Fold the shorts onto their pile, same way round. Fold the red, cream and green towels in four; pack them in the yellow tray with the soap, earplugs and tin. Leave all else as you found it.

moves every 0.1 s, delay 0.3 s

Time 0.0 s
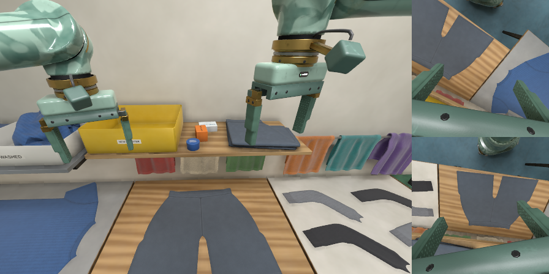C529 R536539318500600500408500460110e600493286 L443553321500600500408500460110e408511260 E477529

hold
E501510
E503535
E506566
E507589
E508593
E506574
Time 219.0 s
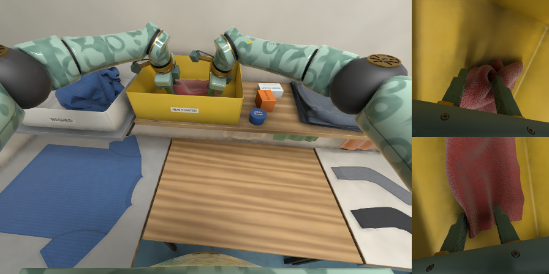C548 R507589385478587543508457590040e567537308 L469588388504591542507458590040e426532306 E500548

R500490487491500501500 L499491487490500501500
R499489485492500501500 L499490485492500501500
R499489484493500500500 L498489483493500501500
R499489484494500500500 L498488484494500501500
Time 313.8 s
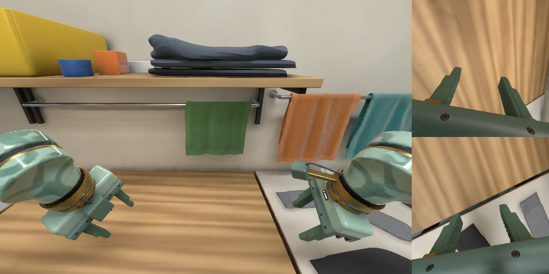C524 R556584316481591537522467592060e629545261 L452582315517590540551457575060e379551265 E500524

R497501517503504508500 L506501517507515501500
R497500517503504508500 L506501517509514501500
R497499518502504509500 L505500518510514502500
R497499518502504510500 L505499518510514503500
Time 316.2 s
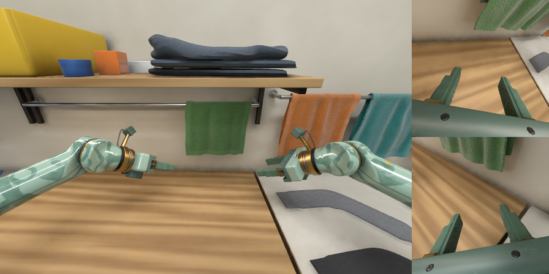C524 R550581365441552561567490574060e620562271 L468580365561553559577477441060e391561277 E500524

R500488516501501506500 L505489517511507503500
R499490513500501505500 L504492513509505502500
R500493509500501503500 L503493509506504501500
R500496503 L501496504503502501500
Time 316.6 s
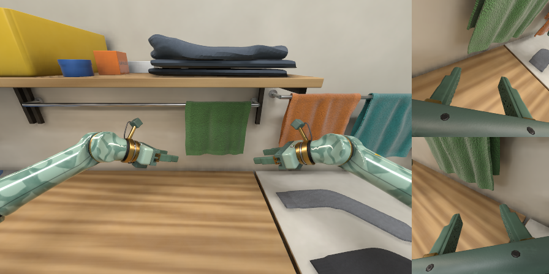C524 R550575373437545563570497572060e615563275 L471575374567545559568493427060e397562281 E500524

hold
R500499499
hold
hold
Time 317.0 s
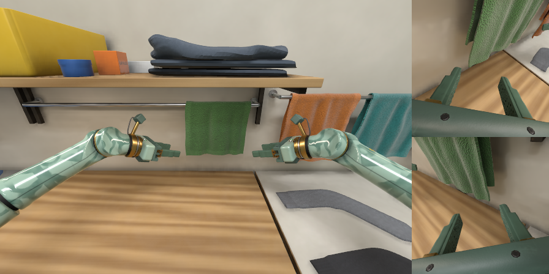C524 R550573377436543563570500571060e613563277 L472573377569543559565500424060e400562283 E500524

hold
R497501501 L502501500
R494503504 L505504502
R491505507500500501500 L508507505
R488506508 L511508507
R487507510 L512508508
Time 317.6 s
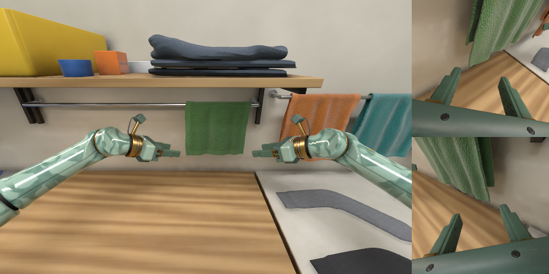C524 R549574377436543563570500571060e612564278 L472573377569543559565500424060e400563283 E500524

R486508510 L513508508501501500500
R487507511501501500500 L512508509
R487507511 L513508510
R488507511 L513507510
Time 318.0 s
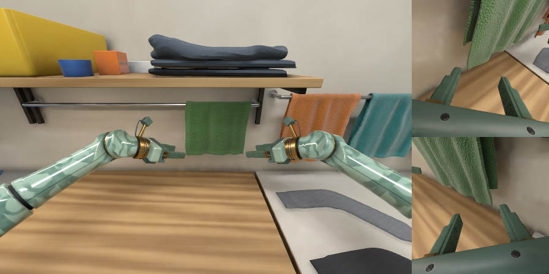C524 R544577381435542563570501571060e607565281 L477577381569543559565500424060e406564286 E500524

R488507511500500500500 L513507510
R488507512 L513507510
R488506512 L513507510
R490505510 L511505509
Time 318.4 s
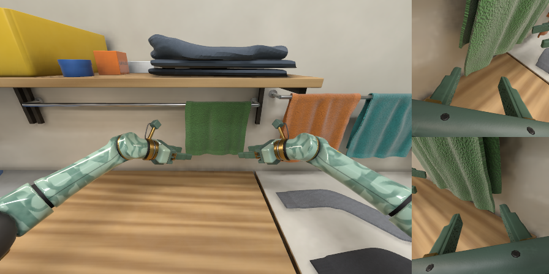C524 R538581386436542564570500571060e600567285 L482581385569542558564500423060e413565289 E500524

R494503506 L508503506
R498501503
L501499500
hold
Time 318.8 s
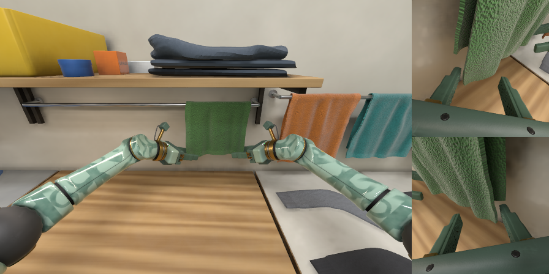C524 R534584391435542564570500571060e594567288 L488584389569542558564500423060e421566291 E500524

R500499499
hold
hold
hold
